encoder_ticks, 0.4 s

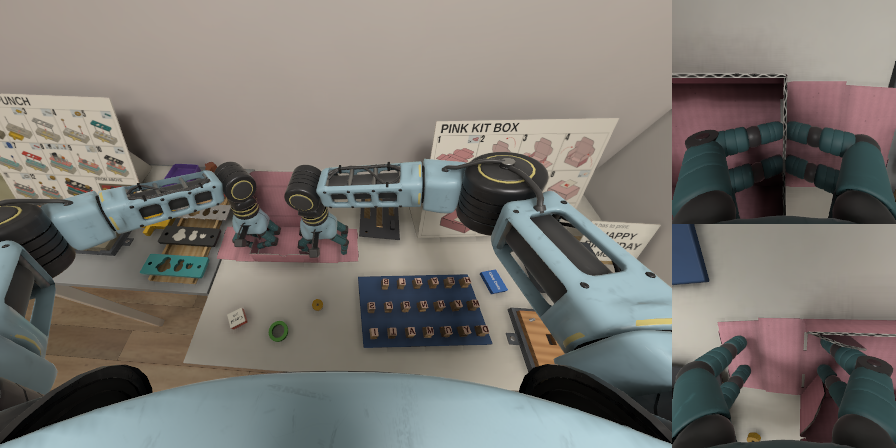R joints 81 4 -102 82 81 -84 -8, 420 26 24, 0 -14 -99, 3 99 -14, 76, tips 19 -46 131, 19 46 131, -19 46 131, -19 -47 131. L joints 72 48 -95 97 81 -79 -42, 440 212 -6, -12 0 -99, 3 100 0, 0, tips 19 7 107, 19 -7 107, -19 -6 106, -19 7 106. Torso joints 678. Base. Head 0 56. Camera 123 1 567, 56 0 -83, 0 -100 0
2970,2095,888,2984,2974,1087,1954,76,19,-46,131,19,46,131,-19,46,131,-19,-47,131,2872,2595,972,3152,2972,1152,1575,0,19,7,107,19,-7,107,-19,-6,106,-19,7,106,678,0,0,2048,2047,2684

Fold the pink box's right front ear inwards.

2986,2111,904,3003,2985,1070,1953,77,19,-47,131,19,46,131,-19,46,131,-19,-46,131,2866,2586,969,3134,2979,1151,1565,0,19,4,105,19,-2,103,-19,-6,108,-19,6,109,678,0,0,2048,2047,2683
